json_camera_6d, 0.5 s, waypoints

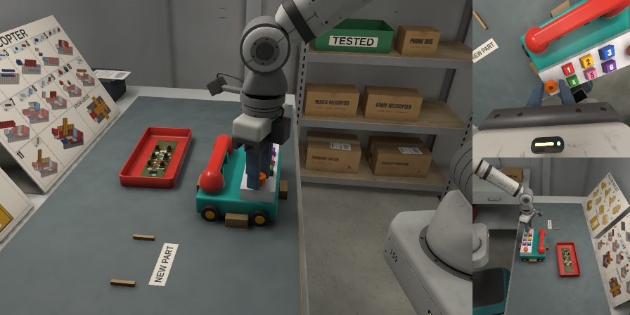R 38 32 684, -1 87 49, 47 -42 77, 31. Camera 464, 2 -87 -49
{"arm": {"position": [0.038, 0.032, 0.684], "rotation": [-0.881, -0.242, 0.407, 0.473, -0.424, 0.772], "gripper": 0.031}}

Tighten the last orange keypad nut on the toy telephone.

{"arm": {"position": [0.038, 0.032, 0.683], "rotation": [-0.759, 0.312, -0.572, -0.651, -0.380, 0.657], "gripper": 0.031}}
